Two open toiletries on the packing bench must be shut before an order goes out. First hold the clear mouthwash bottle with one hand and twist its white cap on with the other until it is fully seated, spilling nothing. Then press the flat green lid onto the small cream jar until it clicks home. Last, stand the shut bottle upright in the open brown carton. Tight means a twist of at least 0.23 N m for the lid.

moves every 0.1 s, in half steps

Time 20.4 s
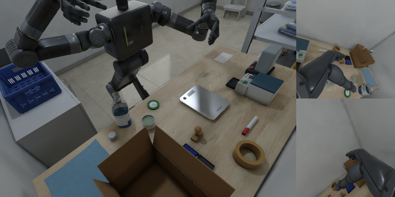C546 R457540385590536475483475405096t515488623i521606624m504606625r487607622l472604602e361580403 L551588430427535442434484574096t515512623i521394624m504394625r487393622l472396602e576631524

R503498501 L503500501
R501506497501498502500t500503501i500499500m500499500r500498500l500499501 L496502497500502500500
R499520494501496506500t500508502i500496501m500498500r500496500l500497502 L487508489500504500500
R494544485503490514500t500501500i500497501m500499500 L472516477499508498500
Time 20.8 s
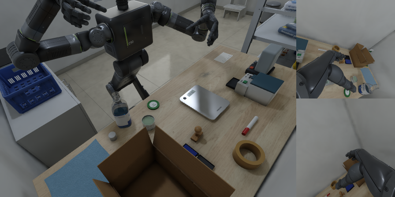C546 R457542384589538477486475404096t515493625i521603625m504605625r488603622l472602603e361582402 L549589428426535443435484575096t515512623i521394624m504394625r487393622l472396602e576631523

R490568476505484522500t500508502i500493502m500496500r500496500l500497502 L457526462498512496500
R487586471508480528500t500501500i500497500m500497500r500498500l500499501 L445536452497516495500
R485598467508478532500t500503501i500499500m500499500r500496500l500498501 L436542443497518495500
R485600467506476533500t500510501i500497500m500499500l500498501 L433542443497518495500
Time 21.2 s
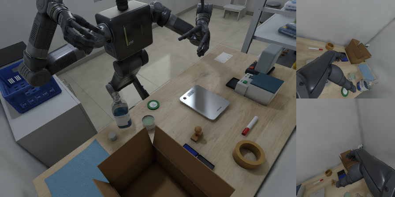C546 R453561379582556492504479402090t515496625i521599626m504602625r488599622l472599605e366600396 L537596418421536451444488582096t515512623i521394624m504394625r487393622l472396602e573635515

R488600468504476534500t500500499i500500499 L431542444498520496500
R487600471502478533500t500506501i500496501m500497500r500498500l500499501 L431542446498520496500
R487602471500478534500t500495499i500499500r500497500e521574509 L431542446495520496500
R487600471498478535500t500500499i500496500m500495500r500496500l500498501 L430542445495518496500
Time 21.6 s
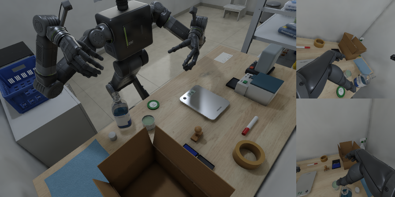C546 R450583373568573505524484404083t515499625i521595626m504600625r488596622l472597606e373619395 L522605407416538462456491589096t515512623i521394624m504394625r487393622l472396602e566640505

R487600471498476535500t500499499i500498499m500495500l500498501 L431542444497518495500
R487602471495476534500t500501499i500497499m500495500r500497500l500498501 L431542444497520495500
R487602471495478532500t500503500i500498500m500495500r500497500l500497501 L431542444497520495500
R488602473492478532500t500504500i500497500m500495500r500496500l500497501 L430542445497520495500e483486455
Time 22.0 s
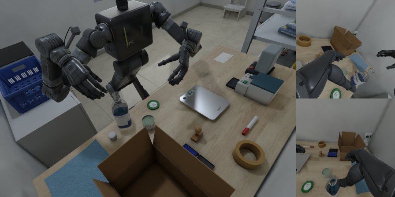C546 R446604367548587513542489410076t515501625i521592625m504593625r488592622l472593608e374630399 L508614396413541474469494595096t515512623i521394624m504394625r487393622l472396602e559642495

R488602473490476532500t500505500i500496500m500499500r500495500l500496502 L430542445497518495500e488476456
R489602474488476533500t500514500i500491500m500497500 L432542445497518495500e476482451
R489600474487478532500t500501500i500498500m500497500l500497501 L432540445495518496500
R489602474486478530500t500501500i500498500m500495500r500497500l500498500 L433546450495518496500
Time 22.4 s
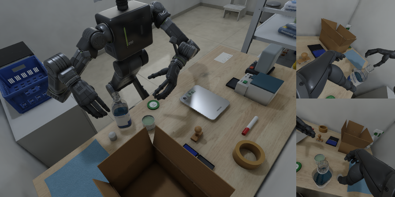C546 R443626361526596512559494419064t515508625i521586625m504589625r488588622l473588610e373638405 L493623384411543485482497598096t515512623i521394624m504394625r487393622l472396602e554639485

R490602476484476529500t500503500i500497500m500499500r500497500l500498500 L435552458497518495500
R492600484484478529500t500512499i500493500m500499500l500500499 L442558472497518495500
R495596491483478527500t500500499i500499500m500497500l499503499e479510534 L449560484497518495500e474500477
R501578497486482521500t500496500i500502500l499504499e462480527 L463554495498514496500e493490488
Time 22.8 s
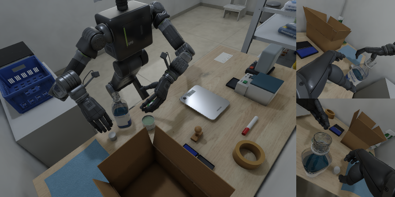C546 R440647357505600504571499430056t515513624i521582625m504586625r488585622l473584611e370641412 L481636379411546496495499600096t515512623i521394624m504394625r487393622l472396602e545640478

R504556503490488515500e455460517 L477536499498508496500e505484493
R502530504493494508500e466464509 L489520501499504498500e504488495
R502512504e484484504 Le503494496
L501500502
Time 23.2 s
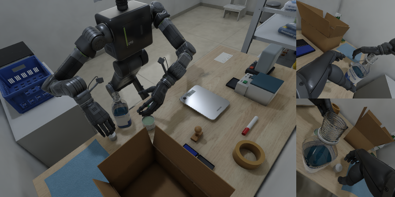C546 R440653357500600500574500433060t515509625i521584625m504585625r488585622l473586610e364635414 L479640379412547498498500600096t515512623i521394624m504394625r487393622l472396602e546638477

hold
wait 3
R502496504 L502496504
R502494504
hold
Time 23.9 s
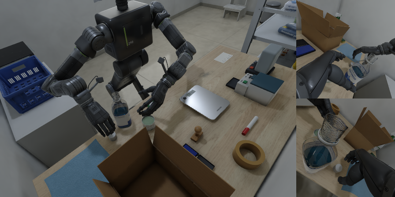C546 R440652357500600500574500433060t515509625i521584625m504585625r488585622l473586610e364635414 L479640379412547498498500600096t515512623i521394624m504394625r487393622l472396602e546638477

hold
hold
R507506496i500499500r500499500 L488504499e500492496
R511516492t500505500i500497500m500499500r500498500l500499499 L471514497e499486489
R517532489t500502500i500499500m500498500l500503499e500496496 L449526493e492482481
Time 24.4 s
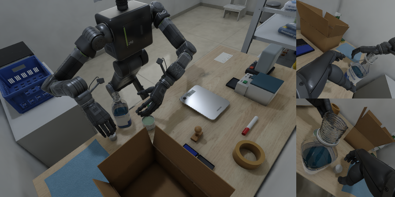C546 R441654356500600500574500433059t515510625i521583625m504585625r488584622l473585610e364634413 L476641379412547498498500600096t515512623i521394624m504394625r487393622l472396602e546636476

R515546490t500504500i500498500l499500499e490484498 L435534489e486478474
R511552494t500500499i501500500m500498500r500499500l499501499e482474500 L429532490e481474469
R504548498t500499500i501500500l499502499e481474503 L433526493e481470469
R501538502t500499500i500501500l499502498e487482505 L437518497e482468471
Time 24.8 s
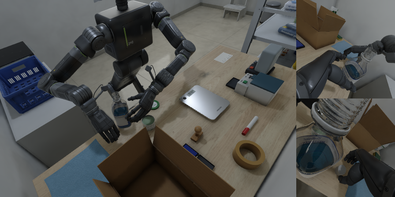C546 R443663354500600501574500433055t515513624i521582625m504582625r488583622l473582611e362630413 L465647377412547498498500600096t515512623i521394624m504394625r487393622l472396602e543632471

R502528504t500503500i499497500m500497500r500497500l499506498e490488503 L445510500t500498501i500502501m500503500r500503500l500502501e483470473
R502518504t500509500i499491500m500492500r500492500l500499498e492488502 L460506501t500492501i500508501m500508500r500509500l500506503e482480480
R501510502t500512500i500488500m500488500r500488500l500492499e493486499 L471504502t500489501i500511501m500512500r500512500l500508504e484492486
R500504500t500511500i500488500m500488500r500488500l500489500 L488500502t500488500i500512500m500512500r500512500
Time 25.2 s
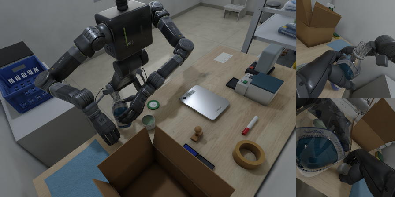C546 R443668355500600500574500433044t515517624i521576625m504577625r488577622l473583609e360627413 L454650376412547498498500600091t515506624i521401626m504400625r488400622l472400604e540628467

Rt500510500i500488500m500488500r500488500l500488500 L495498503t500488500i500511500m500512500r500512500l501505502
Rt500499500i500499500m500499500r500494500l500490500 Lt500488500i500511500m500512500r500512500l501508503
R502496504t501511497i500497498m500499498 Lt500497500i500501500m500500499r500504500
R501488502t502523494i500492497m500497498e496488497 Lt500486500i500504500m500501499r500501500l500505502
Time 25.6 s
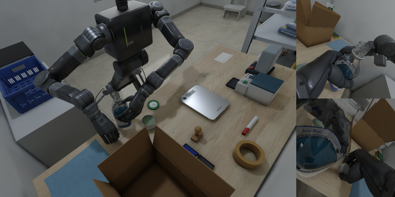C546 R443669354500600500574500433032t515522625i521569625m504569626r488565622l473568609e360627413 L453650376412547498498500600072t515498624i521411625m504411625r487413622l473410609e540628467

R500472500t502528491i499487496m500494497e494478494 Lt501474499i500509501m500503500r500502500
R498448496t502525492i499485496m500492497 Lt502467497i500515500m500507500
R500426496500502500500t502525492i499483496m501489497r500498500l500498500 Lt501470497i500516500m500508500
R500408496500506500500i499482495 Lt501471496i500518499m500510499r501505500l500501500
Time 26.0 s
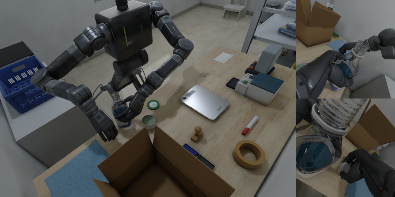C546 R443660354500600500574500433029t515526624i521570625m504571625r488564622l473567609e359622411 L453650376412547498498500600068t516493624i521410626m504410625r487411622l473412610e540627467

R500396496500512500500l500498500
R498392496500516500500i499483495
R499388498500518500500
R500386500501518502500
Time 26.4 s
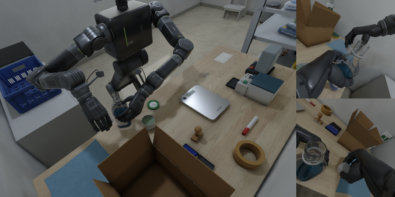C546 R442639353501600500567500425029t515525624i521569625m504570626r488563622l472565609e360615406 L453650376412547498498500600067t516493624i521410625m504410625r488411622l473413610e540627467

R502386499501518502500
R504392503500518500500
R507402512500520500500
R517428532500520500500
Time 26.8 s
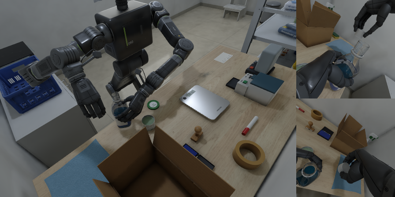C546 R442617353500600500556500417029t515525624i521569625m504570626r488563622l472565609e363602400 L453650376412547498498500600067t516493624i521410625m504410625r488411622l473413610e540627467

R528452553500518500500
R540476571500516500500
R544492579501516502500
R541504578501514502500
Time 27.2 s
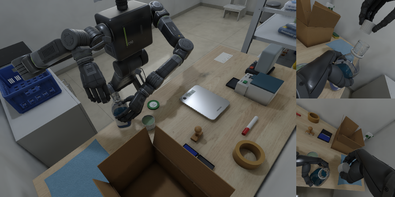C546 R448611364500600500547500412029t515525624i521569625m504570626r488563622l472565609e365591397 L453650376412547498498500600067t516493624i521410625m504410625r488411622l473413610e540627467

R536508567500512500500
R525508548500510500500
R516506530 Lt499471496
R508502514502502499500
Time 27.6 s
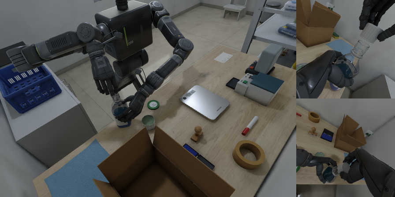C546 R454613376499600500539500408029t515525624i521569625m504570626r488563622l472565609e368581396 L453650376412547498498500600067t516493624i521410625m504410625r488411622l473413610e540627467

hold
hold
hold
hold
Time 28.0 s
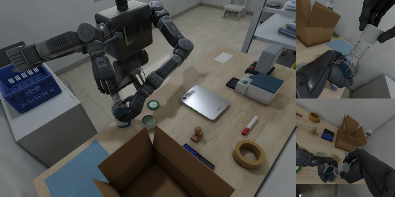C546 R455613376500600500539500408029t515525624i521569625m504570626r488563622l472565609e368581396 L453650376412547498498500600067t515493624i521410625m504410625r488411622l473413610e540627467

hold
R502500504
R502504504
R502514504
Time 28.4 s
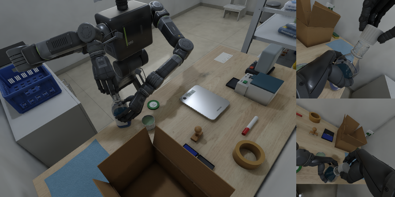C546 R455614376500600500539500408029t515525624i521569625m504570626r488563622l472565609e368582396 L453650376412547498498500600067t515493624i521410625m504410625r488411622l473413610e540627467

R501520502
R502524504
R502526504
R504524503
